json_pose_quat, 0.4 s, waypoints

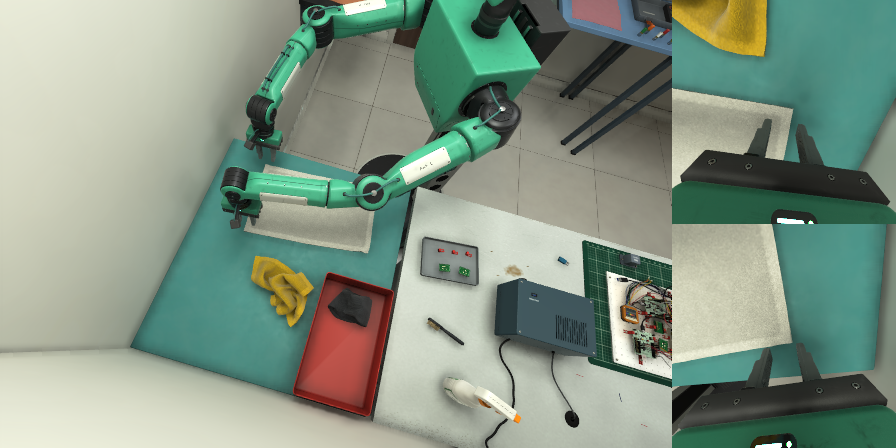R 718 38 68, 5 12 -99, 90 -43 -1, 36. L 822 271 66, 5 11 -99, 91 -40 0, 36. Base. Camera 709 688 1020, -17 -33 -93, -97 23 10
{"right": {"position": [0.718, 0.038, 0.068], "rotation": [0.038, -0.842, -0.535, -0.055], "gripper": 0.036}, "left": {"position": [0.822, 0.271, 0.066], "rotation": [0.031, -0.836, -0.545, -0.050], "gripper": 0.036}, "base": [0.000, 0.000, 0.000]}

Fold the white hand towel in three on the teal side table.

{"right": {"position": [0.725, 0.051, 0.019], "rotation": [0.037, -0.839, -0.540, -0.058]}, "left": {"position": [0.826, 0.276, 0.018], "rotation": [0.043, -0.832, -0.548, -0.069]}}
